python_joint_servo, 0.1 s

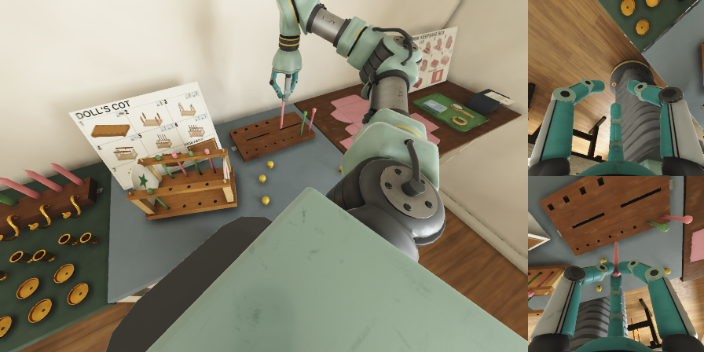R joints 99 73 -86 83 -136 129 -56, 448 -541 257, 0 0 -100, -94 -33 0, 8, tips 0 -11 145, 10 5 145, -11 6 145. L joints 109 74 -81 124 -124 141 -36, 339 366 321, 0 0 -100, 81 -58 0, 38, tips 0 27 146, 24 -14 147, -23 -14 147. Torso joints 364. Base. Head -46 54. Camera 75 -53 608, 40 -42 -81, -72 -70 0
right.servo_j([1.734, 1.277, -1.501, 1.451, -2.367, 2.258, -0.977])
right.gripper.move(0.008)
right.move_thumb(0.000, -0.011, 0.145)
right.move_index(0.010, 0.005, 0.145)
right.move_middle(-0.011, 0.006, 0.145)
left.servo_j([1.905, 1.292, -1.405, 2.162, -2.167, 2.465, -0.637])
left.gripper.move(0.038)
left.move_thumb(0.000, 0.027, 0.146)
left.move_index(0.024, -0.014, 0.147)
left.move_middle(-0.023, -0.014, 0.147)
torso.move(0.364)
base.move(0.000, 0.000, 0.000)
head.move(-0.799, 0.948)

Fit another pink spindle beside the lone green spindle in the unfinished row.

right.servo_j([1.811, 1.207, -1.502, 1.527, -2.395, 2.382, -0.905])
right.gripper.move(0.016)
right.move_thumb(0.000, 0.010, 0.131)
right.move_index(-0.017, -0.009, 0.123)
right.move_middle(0.016, -0.009, 0.124)
left.gripper.move(0.039)
left.move_thumb(0.000, 0.028, 0.147)
